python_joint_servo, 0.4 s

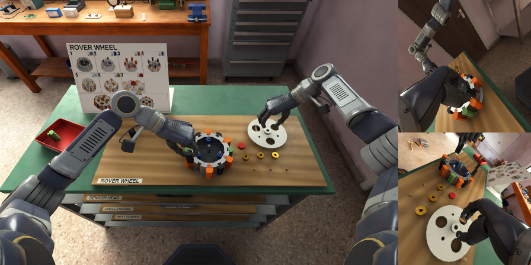R joints 38 75 -80 35 111 -86 -97, 584 -285 83, 0 1 -100, 0 100 1, 38, tips 15 20 125, 24 73 125, 6 73 125, -10 40 66, -21 39 59. L joints 42 51 -70 97 89 -81 -52, 411 39 140, -2 -18 -98, 12 98 -18, 6, tips 15 -35 124, 16 -68 125, 7 -45 63, -10 -42 56, -22 -42 51. Torso joints 603. Base. Head 0 52. Camera 109 0 638, 61 0 -79, 0 -100 0
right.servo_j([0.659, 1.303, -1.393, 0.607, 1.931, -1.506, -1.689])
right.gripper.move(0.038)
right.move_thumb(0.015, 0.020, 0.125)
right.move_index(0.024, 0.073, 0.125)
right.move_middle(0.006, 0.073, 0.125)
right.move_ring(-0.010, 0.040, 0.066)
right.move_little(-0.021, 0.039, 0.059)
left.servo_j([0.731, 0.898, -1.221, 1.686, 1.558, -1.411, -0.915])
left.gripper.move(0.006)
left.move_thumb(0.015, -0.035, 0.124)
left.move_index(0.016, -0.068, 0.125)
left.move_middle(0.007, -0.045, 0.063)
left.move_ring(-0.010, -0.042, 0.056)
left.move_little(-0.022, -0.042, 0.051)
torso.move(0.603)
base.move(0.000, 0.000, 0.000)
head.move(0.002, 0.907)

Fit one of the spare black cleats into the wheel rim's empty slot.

right.servo_j([0.663, 1.303, -1.393, 0.614, 1.931, -1.505, -1.686])
right.move_ring(-0.010, 0.041, 0.065)
left.servo_j([0.515, 0.982, -1.193, 1.408, 1.777, -1.571, -1.298])
left.gripper.move(0.000)
left.move_thumb(0.017, -0.054, 0.117)
left.move_index(0.018, -0.050, 0.120)
left.move_ring(-0.011, -0.042, 0.056)
head.move(0.003, 0.907)
